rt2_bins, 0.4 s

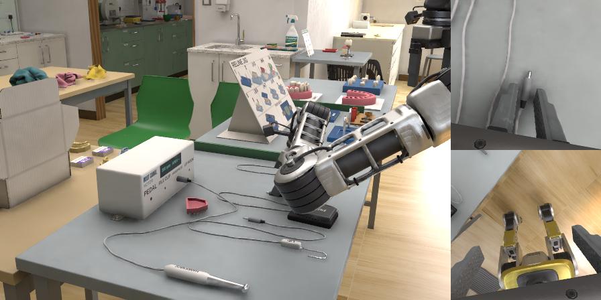R 278 -24 301, 0 0 -100, 0 -100 0, 110. L 462 255 22, 32 18 -93, 49 -87 0, 21. Camera -377 977 494, 79 -53 -32, -55 -83 1

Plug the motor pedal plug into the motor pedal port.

0 128 128 128 128 128 128 0 130 130 123 128 128 128 254
